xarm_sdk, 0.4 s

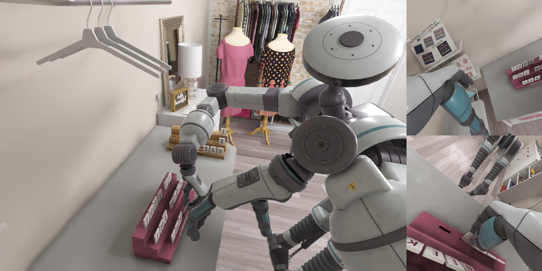R 573 -60 97, 40 8 -91, -89 26 -37, 1, tips 21 48 153, 30 70 154, 6 69 155. L 459 381 495, -1 -1 -100, -100 1 1, 119, tips 21 14 152, 30 -130 154, 6 -130 154. Base. Camera 529 699 894, -1 -87 -50, -100 -2 5
right.set_servo_cartesian([573.2, -59.5, 97.1, -158.1, 10.2, -102.2])
right.set_gripper_position(6)
right.move_thumb(21.2, 48.4, 153.2)
right.move_index(29.7, 70.0, 154.1)
right.move_middle(6.0, 69.4, 154.6)
left.set_servo_cartesian([458.8, 380.5, 495.1, 179.6, -0.3, -90.4])
left.set_gripper_position(850)
left.move_thumb(21.4, 13.5, 151.9)
left.move_index(29.9, -129.6, 153.6)
left.move_middle(5.8, -130.1, 154.5)
base.move(0.0, 0.0, 0.0)

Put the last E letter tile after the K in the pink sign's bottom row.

right.set_servo_cartesian([572.0, -59.7, 90.9, -154.8, 9.8, -99.6])
right.set_gripper_position(3)
right.move_thumb(21.4, 61.6, 149.0)
right.move_index(29.4, 60.8, 150.6)
right.move_middle(6.1, 64.1, 152.5)
left.set_servo_cartesian([458.8, 380.3, 495.1, 179.6, -0.3, -90.4])
base.move(0.0, -0.2, 0.0)
